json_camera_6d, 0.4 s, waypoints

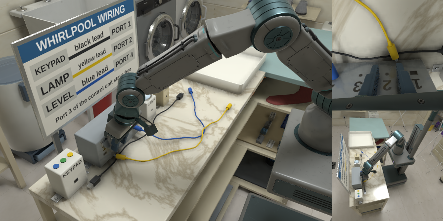R -143 100 890, -25 67 70, -49 53 -69, 29. Base. Camera 665, 0 -80 -60
{"arm": {"position": [-0.143, 0.100, 0.890], "rotation": [0.835, 0.515, -0.195, -0.490, 0.534, -0.689], "gripper": 0.029}, "base": [0.000, 0.000, 0.000]}

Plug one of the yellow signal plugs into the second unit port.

{"arm": {"position": [-0.131, 0.114, 0.883], "rotation": [0.861, 0.505, 0.058, -0.291, 0.583, -0.759], "gripper": 0.029}, "base": [0.000, 0.000, 0.001]}
